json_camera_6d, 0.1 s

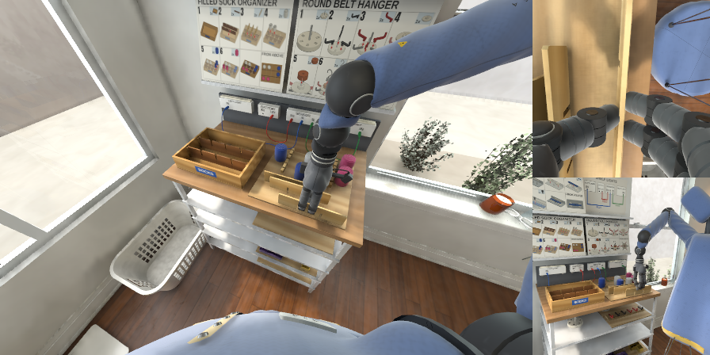R 139 84 578, -2 72 69, -40 63 -66, 0, tips 0 -12 176, 15 10 177, -15 10 177. Camera 547, 0 -68 -73
{"arm": {"position": [0.139, 0.084, 0.578], "rotation": [0.915, 0.294, -0.276, -0.403, 0.630, -0.664], "gripper": 0.000, "thumb": [0.000, -0.012, 0.176], "index": [0.015, 0.010, 0.177], "middle": [-0.015, 0.010, 0.177]}}

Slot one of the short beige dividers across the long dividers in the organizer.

{"arm": {"position": [0.139, 0.076, 0.570], "rotation": [0.915, 0.294, -0.277, -0.403, 0.630, -0.664], "gripper": 0.000, "thumb": [0.000, 0.006, 0.167], "index": [0.015, -0.004, 0.171], "middle": [-0.015, -0.004, 0.171]}}
